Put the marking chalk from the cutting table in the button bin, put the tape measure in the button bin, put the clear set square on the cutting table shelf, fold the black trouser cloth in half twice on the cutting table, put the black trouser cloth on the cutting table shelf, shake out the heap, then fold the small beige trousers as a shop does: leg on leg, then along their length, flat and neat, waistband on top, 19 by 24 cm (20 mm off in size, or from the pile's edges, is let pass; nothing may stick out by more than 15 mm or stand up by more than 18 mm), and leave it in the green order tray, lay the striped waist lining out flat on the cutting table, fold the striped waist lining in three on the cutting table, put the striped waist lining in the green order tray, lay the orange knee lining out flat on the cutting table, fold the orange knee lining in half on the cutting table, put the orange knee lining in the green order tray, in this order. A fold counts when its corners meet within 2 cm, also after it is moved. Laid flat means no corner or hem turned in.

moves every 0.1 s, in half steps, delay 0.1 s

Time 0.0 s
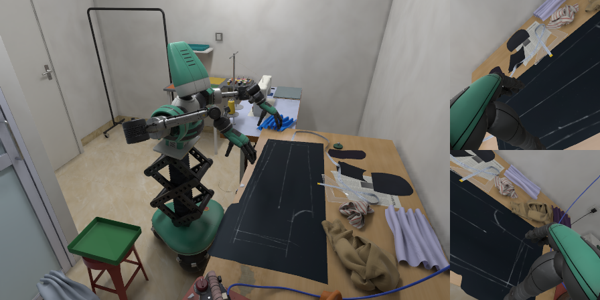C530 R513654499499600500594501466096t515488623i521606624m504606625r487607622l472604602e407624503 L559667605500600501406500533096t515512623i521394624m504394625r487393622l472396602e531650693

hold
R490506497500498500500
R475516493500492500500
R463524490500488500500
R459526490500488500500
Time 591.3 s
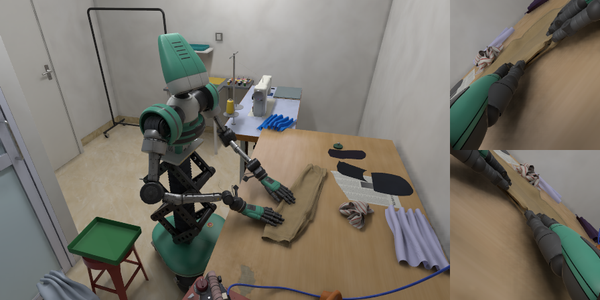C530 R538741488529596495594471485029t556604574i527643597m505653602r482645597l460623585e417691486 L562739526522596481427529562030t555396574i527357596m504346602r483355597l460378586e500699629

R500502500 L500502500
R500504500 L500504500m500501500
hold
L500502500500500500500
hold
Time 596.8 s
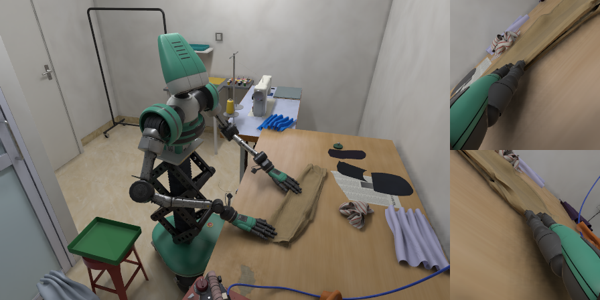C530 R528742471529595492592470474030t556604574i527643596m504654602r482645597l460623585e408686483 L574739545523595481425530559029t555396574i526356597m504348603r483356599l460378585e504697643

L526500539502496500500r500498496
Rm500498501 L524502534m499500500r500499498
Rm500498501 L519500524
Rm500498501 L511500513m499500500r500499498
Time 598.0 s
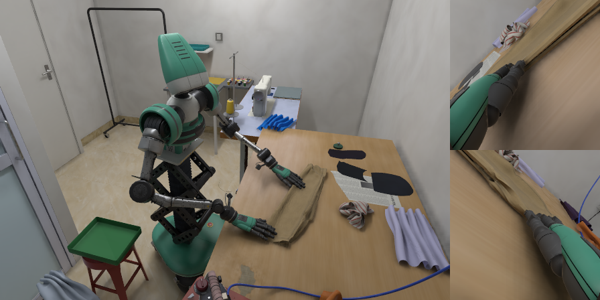C530 R528742471529595492592470474029t556604574i527644597m504653599r482645597l460623585e408686483 L581739554524596483424529558030t555396574i526356597m504346602r482355598l460378585e506695649

L514500523500498500500
Rm500499503 L521500532
Ri500500499m500498504 L524502538r500499499
Rm500497504 L526500541500498500500
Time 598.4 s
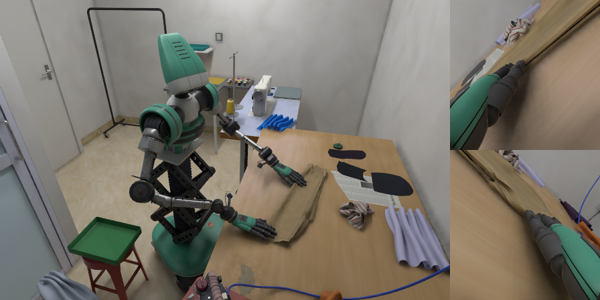C530 R528742471529595492592470474029t556604574i527644597m504653601r482645597l460623585e408686483 L584739560524596483423530557030t555396574i526356597m505345601r482354596l460378585e506693652

Rm500499502r499498502 L526500541
L526500539500498502500
Ri500500501 L526500539
R500504500 L526500539500498500500
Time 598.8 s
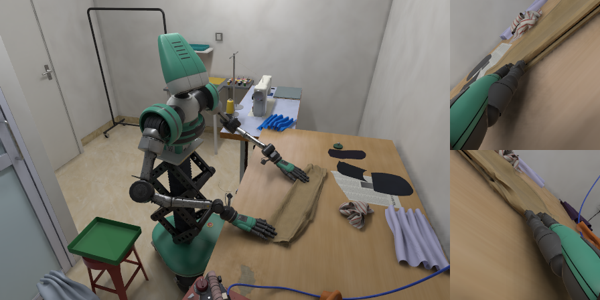C530 R528742471529595492592470474030t556604574i527644596m504654601r482645597l460623585e408686483 L590739568524596483422529556030t555396574i526356597m505345601r482353596l460378585e508690657

L526500539
L524502540500498500500
Rm500498502r499498503 L524500540
L526500541500498500500
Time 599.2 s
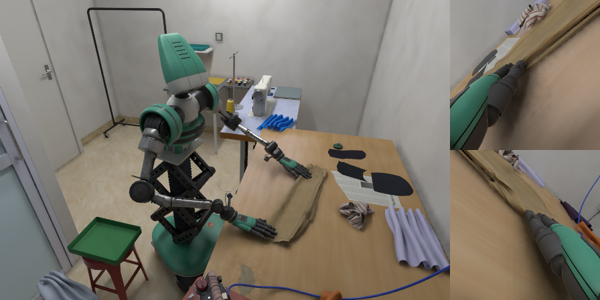C530 R528742471529595492592470474030t556604574i527644597m504654601r482645597l460623585e408686483 L595739577524596483422529555030t555396574i526356597m505345601r482353596l460378585e509687661

L526500539
L524502540
L524502540500498500500
Rm500498503r499498502 L526500541
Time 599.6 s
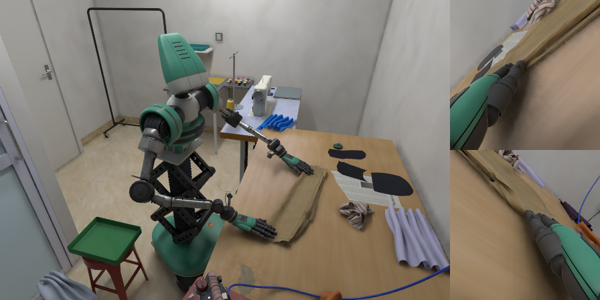C530 R528742471529595492592470474030t556604574i527644597m504653602r482645598l460623585e408686483 L601739586524595483422530555030t555396574i526356597m505345601r482353596l460378585e511684665

L526500541m499499498
L524500540
L524502540500498502500
L526500539
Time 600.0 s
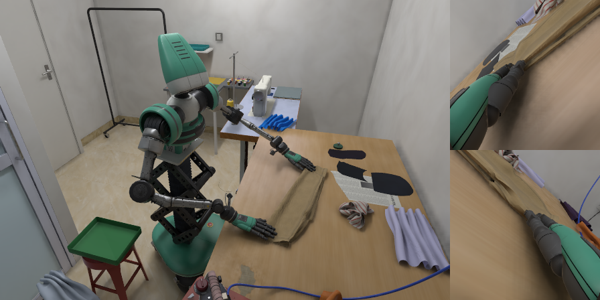C530 R528742471529595492592470474030t556604574i527644597m504653602r482645598l460623585e408686483 L606739593525595483421530554030t555396574i526356597m505346602r482353596l460378585e513680668

Rr499498501 L522502536
Rm501498502 L515504527
L510506515
Lm499498496
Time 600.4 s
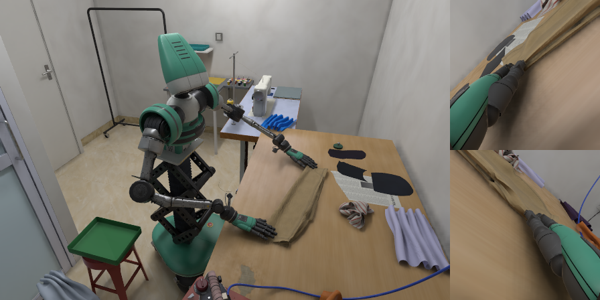C530 R528742471529595492592470474030t556604574i527644597m504653602r482645597l460623585e408686483 L610740601524596483421530553030t555396574i526356596m505346602r482353596l460378585e515676670

Li500501500m499498496
Rr500498502 Lm499497494
Lm499496493
Li500501501m499495491
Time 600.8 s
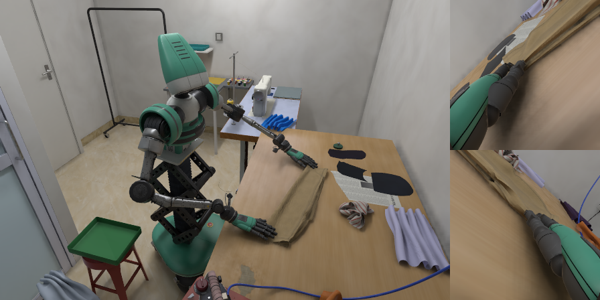C530 R528742471529595492592470474030t556604574i527644597m505653602r482644597l460623585e408686483 L611740601524596483421530553030t555396574i527356596m504346601r482353596l460378585e515676670

Rm500498502r500498503 Lm500498496
R498498500 L500494500m501500499e502494504
R498480500 L500476500i500501502m501501501e503488510
R500456502 L500454500e502482518
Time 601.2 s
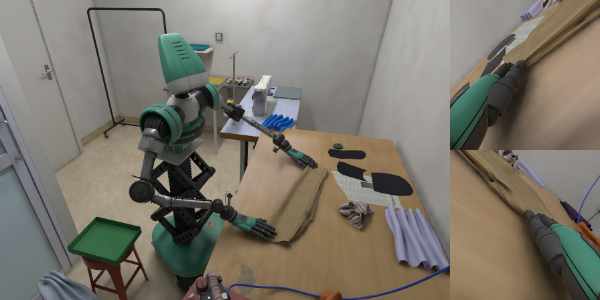C530 R528741471529595492592470474029t556604574i527644597m505653602r483644598l460623585e408686483 L611739601524596483421529553030t555396574i527357597m504346602r482353596l460378585e515676670

R502428502m499500500r499500500 L500428500i500499500m500499498e503472524
R504410504m500501499r500502498 L498412496m500499498
R515404506503502506500m500502498 L493404487502504504500m500499498
R526408513503502512500 L484410480507510507500m500498497
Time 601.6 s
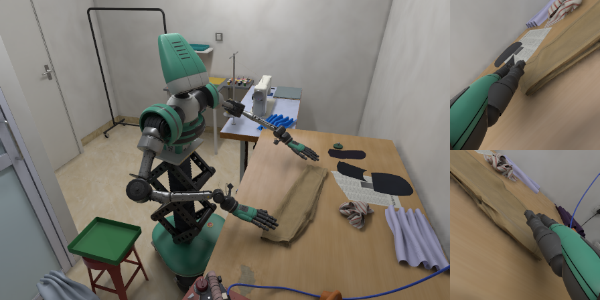C530 R528725471528596492592471474029t556604574i527644597m504652603r482644598l460623585e407681478 L610723601524596484421529553029t555396574i527356597m504349605r482353596l460378585e516670675

R530408515503502514500 L484414478507512507500
R530408517503502512500 L483416476505510508500m500497497
R530408515503504512500 L481412476505510508500
R530408515503504512500 L481412476505510508500m500497496
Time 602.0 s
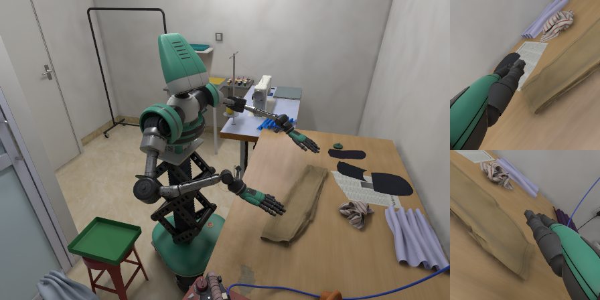C530 R535706474519598494594480471030t556604574i527644597m504654602r482645598l460623585e417678474 L606705596518597487424522561029t555396574i527356597m504348604r482353596l460378585e519663677

R530408515505502512500 L484412478507510507500m500497497
R528414513505502512500 L484418478505510508500m500499499
R521432512503502510500 L486434481505510506500m500501500
R515454508501502506500 L491456489503506506500
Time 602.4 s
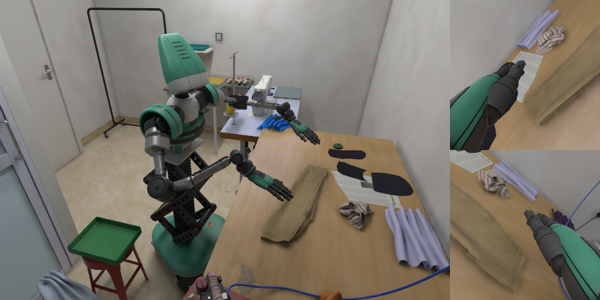C530 R540689477511599497594488469030t556604574i527644597m504654602r482645598l460623585e433675473 L602689592513599489427517566030t555396574i527356597m504345601r482353596l460378585e523659675

R506476503 L495478494
hold
R500500500
R500500500
Lt501500500i500499499
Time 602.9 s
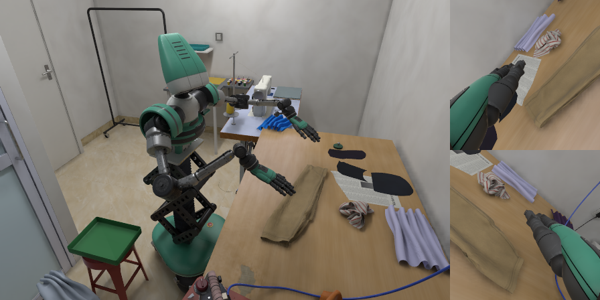C530 R542683478508600497594491468030t556604574i527644597m504654602r482645598l460623585e438673473 L601683590510599490428514568030t555396574i527356597m504347602r482353596l460378585e524657673

Lt514512507i500505506m500503504r500505506
Lt523539525i498518517m501516514r501536523l501511509
Lt510568541i498529523m502532520r505584515l507548519
Lt472589544i498529519m502536518r507598473l516578496
Lt441583528i499518511m501531510r506569451l516569467
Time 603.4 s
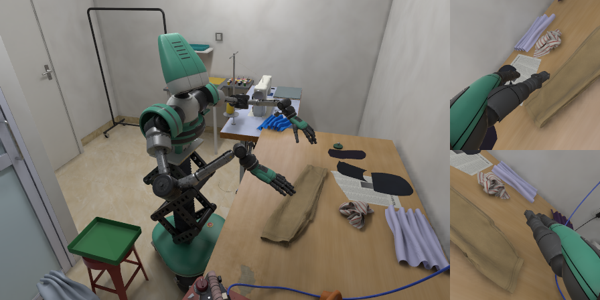C530 R542683478508600497594491468030t556604574i527644597m504654602r482645598l460623585e438673473 L601683590510599490428514568054t576443605i525378616m506370619r486414620l463407603e524657673

Lt451553510i499512506r503525456l519534460
L500498500t469526498l508505474
Lr500500494l501501491
Lt494504499r500499497
